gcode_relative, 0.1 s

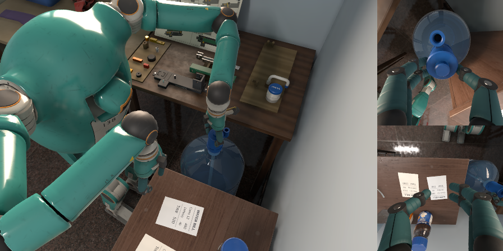R 384 -153 273, 0 0 -100, -16 99 0, 35, tips 0 -27 145, 12 25 147, -12 25 147. L 430 150 110, 0 1 -100, 72 -70 -1, 45, tips 0 36 145, 12 -29 147, -12 -23 146. Base. Camera 620 -383 963, -28 51 -82, 88 48 0

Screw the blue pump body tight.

T1 G91 G1 X0.0 Y0.0 Z0.0 A0.0 B0.0 C0.0 S35.0
T2 G91 G1 X0.0 Y-0.1 Z0.6 A-0.1 B0.0 C-9.5 S30.5
T2 M100 (thumb) 0.0 1.0 0.8
